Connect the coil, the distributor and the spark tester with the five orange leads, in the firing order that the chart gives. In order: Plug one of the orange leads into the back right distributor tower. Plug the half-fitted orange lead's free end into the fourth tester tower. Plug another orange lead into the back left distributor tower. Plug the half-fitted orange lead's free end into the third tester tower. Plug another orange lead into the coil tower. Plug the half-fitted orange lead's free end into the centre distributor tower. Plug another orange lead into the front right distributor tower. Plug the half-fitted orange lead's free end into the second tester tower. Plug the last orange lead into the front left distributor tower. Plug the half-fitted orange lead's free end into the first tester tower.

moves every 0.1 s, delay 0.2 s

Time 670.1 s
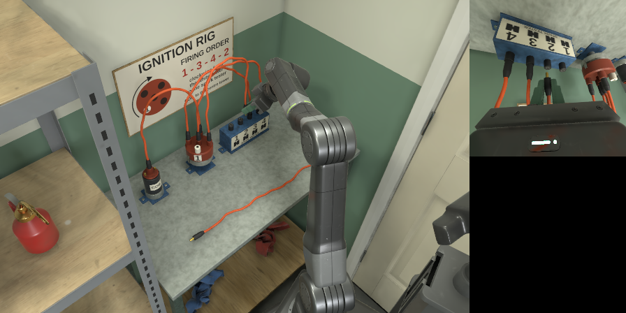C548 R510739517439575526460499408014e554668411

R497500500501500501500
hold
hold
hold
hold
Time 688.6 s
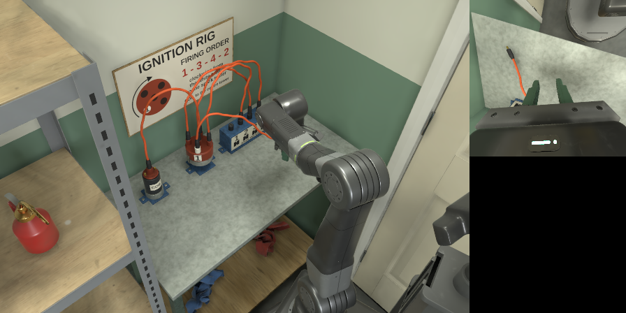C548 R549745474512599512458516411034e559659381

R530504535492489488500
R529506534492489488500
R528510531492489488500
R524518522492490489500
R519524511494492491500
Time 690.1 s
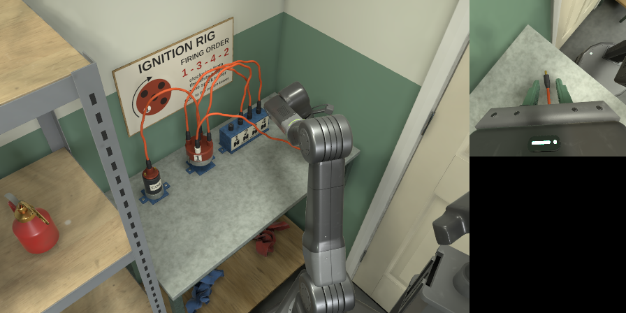C548 R573763496542591499496500400028e553670415

R503512500
R502511499501499500500
R501511499
R501510499
R501508499
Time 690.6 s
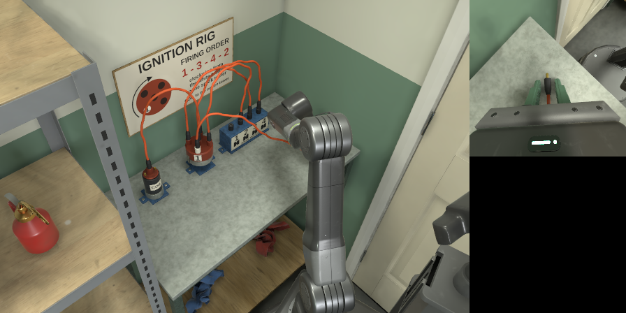C548 R575771497541591501501500400028e553671418

R501505499
R500501499
hold
R500499499500500500472
R500499499
hold
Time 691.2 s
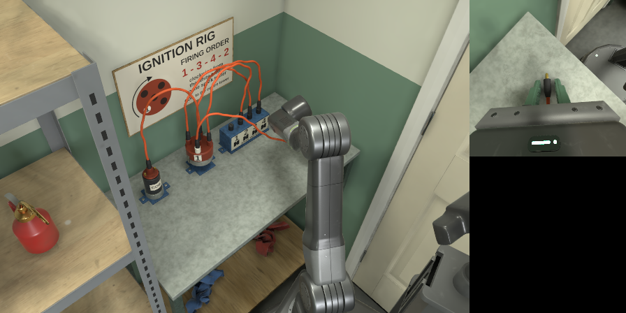C548 R576774497541591501501500400028e553671419

hold
hold
hold
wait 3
R499491499500500502500
R497482500501501504500
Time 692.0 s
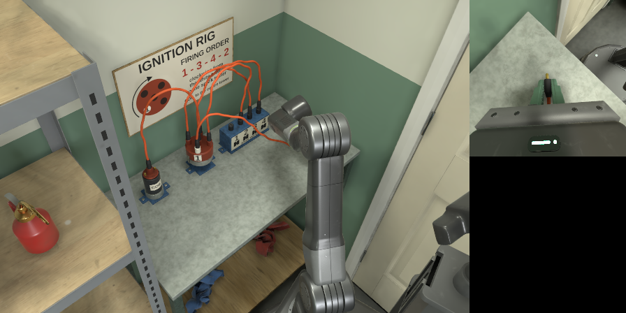C548 R576774497541591501501500400014e553671419

R491475500503504508500
R485471500504506511500
R479467501504506513500
R475466502504507515500
R472468502504508516500
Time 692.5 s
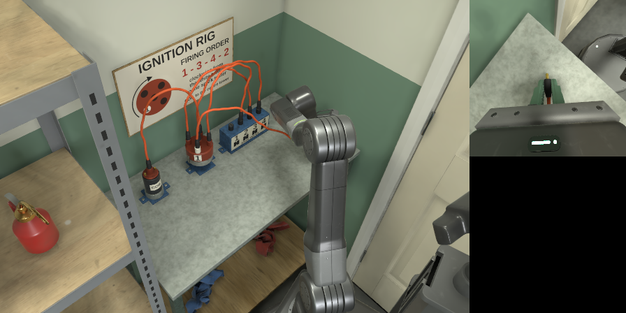C548 R572764497531595502496504400014e555668413

R470471502505508516500
R468474502505507516500
R466477502505507516500
R464481503505507516500
R462485503504507516500
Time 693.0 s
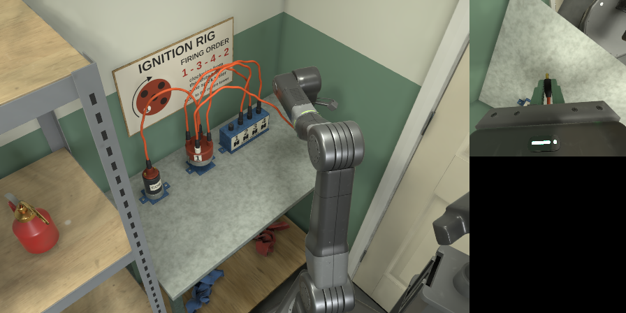C548 R554746499500600510478510403014e556664403

R460488503505508517500
R458490503505508517500
R457492503505507516500
R456494504505507516500
R456495504505508516500
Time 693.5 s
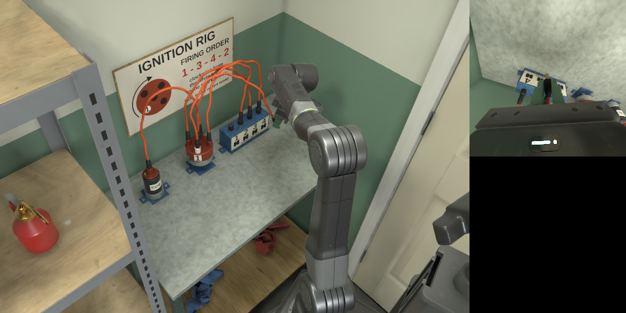C548 R532739502472594521461509408014e555663399

R457495504505508516500
R462497505505507514500
R466500507504505513500
R471505509504505511500
R476509511503504509500
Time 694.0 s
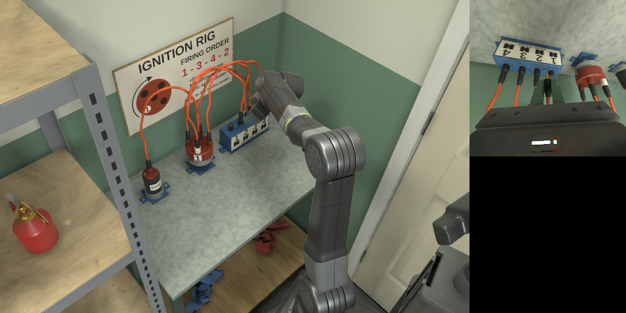C548 R509737505451580534447503415014e553663397

R482509510502503507500
R487507509502503505500
R493503504
hold
hold
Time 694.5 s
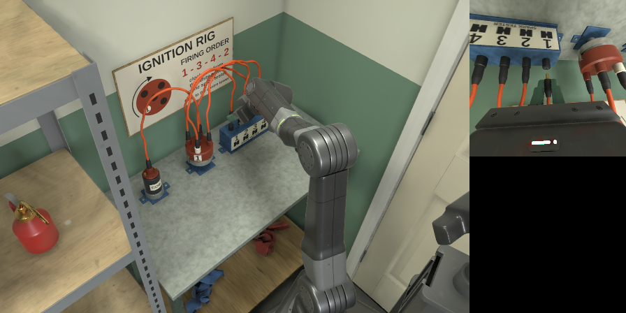C548 R499741510443571541441499419014e551664401

hold
R502503498501500502500
R502507498502500503500
R502509498
R501509498501500500500
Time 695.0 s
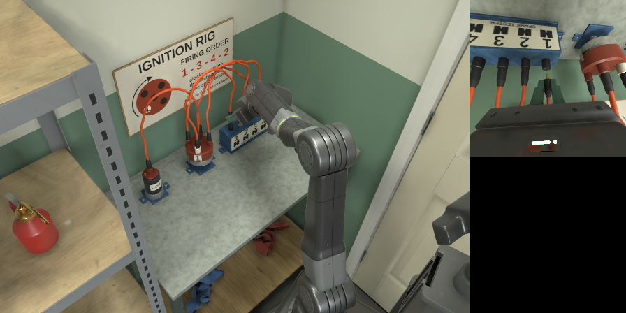C548 R499743511442570542441499419014e551664402

R500507499
R500507499
R500510499
R500511499
R500512499
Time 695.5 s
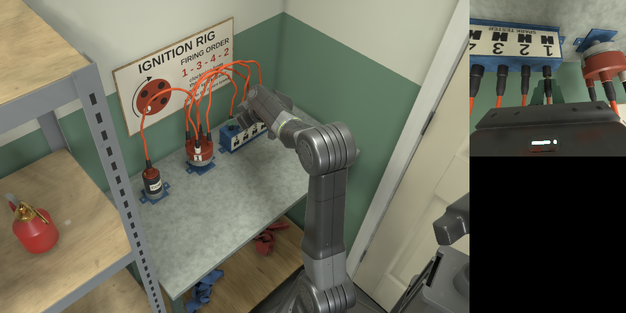C548 R499747510441568543441500419014e551665403

R500513499
R500510499
R500509499
R500504499
R500498499
R500497499
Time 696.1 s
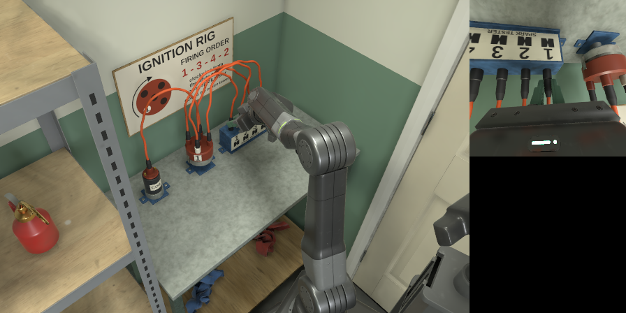C548 R499748510440567544441500419014e551665403

hold
R500496499
hold
R500497499501500500512
R500498499
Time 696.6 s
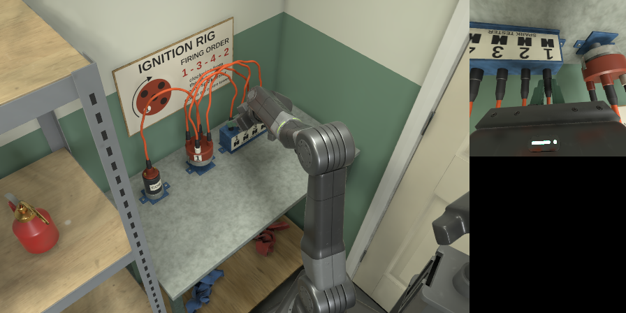C548 R499748510441569542441500419014e550665403

R500499499
hold
R501500498
R505498495
R511495491
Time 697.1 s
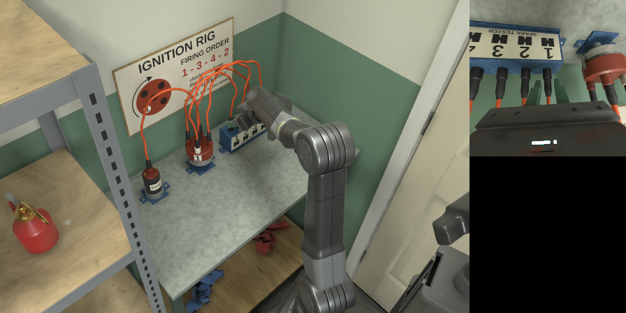C548 R499748510441569543441500419026e550665403

R519492486
R525489481500500501540
R529485478500500500540
R533483476500500500540
R533480475500500500540
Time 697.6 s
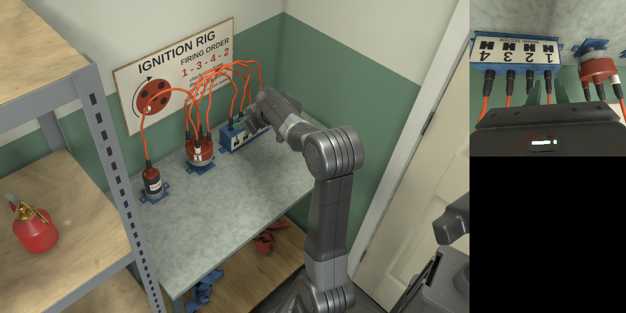C548 R507745505441568543441500419026e555662397

R532479476499500500540
R528481479499499500534
R523484483
R517488487500500499500
R511492491
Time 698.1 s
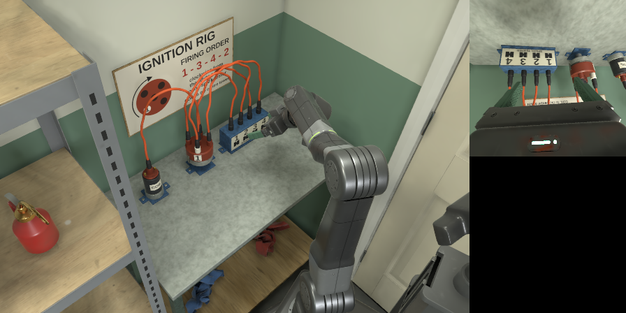C548 R525734491440568542442499419110e562659378

R505496496
hold
hold
hold
hold
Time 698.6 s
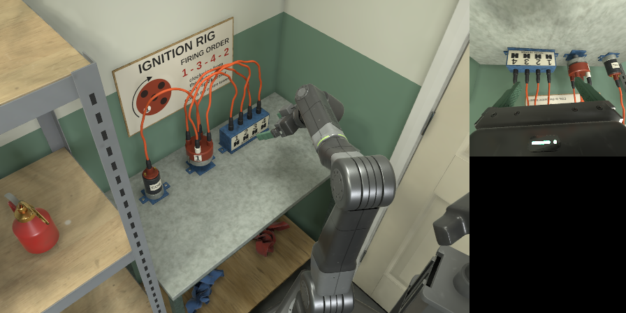C548 R530731488441569543441500419110e563658375

hold
hold
hold
hold
hold
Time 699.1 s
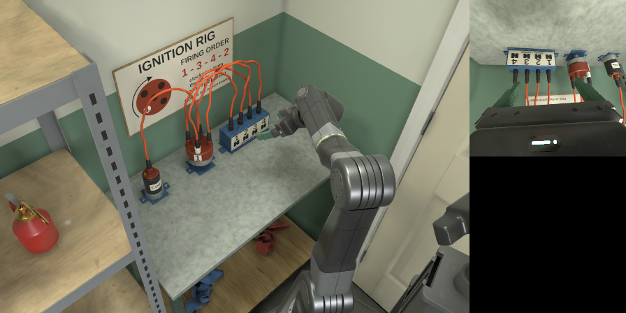C548 R529731488441569543441500419110e563658375

hold
